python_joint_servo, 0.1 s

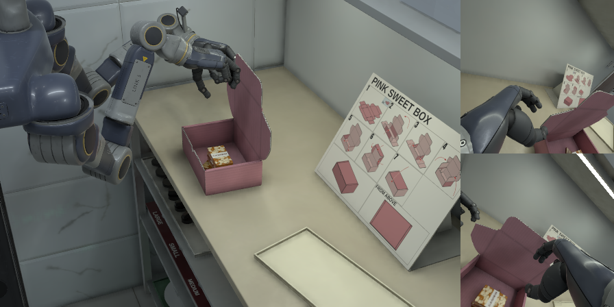R joints -63 52 16 96 -51 -96 20, 482 91 253, 29 -1 -96, 96 -2 29, 51, tips 15 14 124, 24 79 125, 7 80 125, -10 40 66, -22 39 59. L joints 55 50 -32 63 92 -83 4, 570 316 181, 0 -91 -42, -100 0 0, 36, tips 15 -21 124, 23 -72 125, 6 -72 125, -10 -40 67, -22 -39 59. Torso joints 602. Base. Camera 45 -1293 984, 27 80 -54, 95 -32 0
right.servo_j([-1.101, 0.909, 0.274, 1.673, -0.884, -1.674, 0.349])
right.gripper.move(0.051)
right.move_thumb(0.015, 0.014, 0.124)
right.move_index(0.024, 0.079, 0.125)
right.move_middle(0.007, 0.080, 0.125)
right.move_ring(-0.010, 0.040, 0.066)
right.move_little(-0.022, 0.039, 0.059)
left.servo_j([0.960, 0.865, -0.559, 1.102, 1.604, -1.445, 0.078])
left.gripper.move(0.036)
left.move_thumb(0.015, -0.021, 0.124)
left.move_index(0.023, -0.072, 0.125)
left.move_middle(0.006, -0.072, 0.125)
left.move_ring(-0.010, -0.040, 0.067)
left.move_little(-0.022, -0.039, 0.059)
torso.move(0.602)
base.move(0.000, 0.000, 0.000)

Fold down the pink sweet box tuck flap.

right.servo_j([-1.060, 0.991, 0.275, 1.650, -0.898, -1.626, 0.284])
right.move_index(0.024, 0.080, 0.125)
right.move_middle(0.006, 0.079, 0.125)
right.move_ring(-0.010, 0.040, 0.065)
right.move_little(-0.021, 0.039, 0.059)
left.servo_j([0.960, 0.864, -0.560, 1.102, 1.603, -1.445, 0.077])
left.move_index(0.023, -0.072, 0.126)
left.move_little(-0.021, -0.039, 0.059)
